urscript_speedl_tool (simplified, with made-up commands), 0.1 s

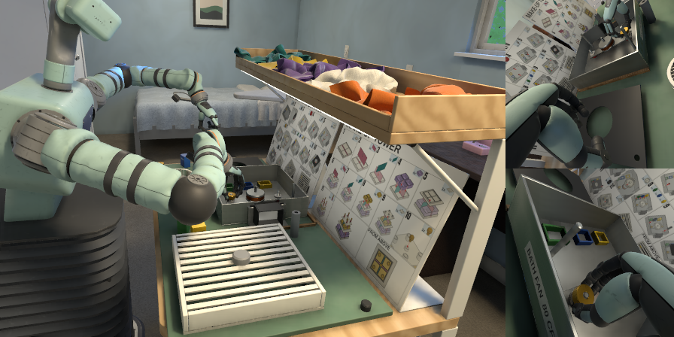R -45 471 961, -1 100 -1, 68 1 73, 20, tips 12 24 104, 18 57 105, 3 56 105. L -146 375 1271, 1 100 0, -82 0 57, 19, tips 14 -17 90, 14 -61 92, 5 -36 62. Base. Camera 521, 2 37 93, 100 -4 0

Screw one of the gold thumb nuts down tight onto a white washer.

right: speedl(in_tool([0.003, 0.000, -0.001, 0.02, 0.01, 2.11]), a=5)
right: rq_move(239)
right: set_thumb([0.000, 0.000, 0.000])
right: set_index([0.000, 0.000, 0.000])
right: set_middle([0.000, 0.000, 0.000])
left: speedl(in_tool([0.000, 0.000, 0.000, 0.00, 0.00, 0.00]), a=5)
left: rq_move(194)
left: set_thumb([0.000, 0.000, 0.000])
left: set_index([0.000, 0.000, 0.000])
left: set_middle([0.000, 0.000, 0.000])
set_base([0.000, 0.000, 0.00])
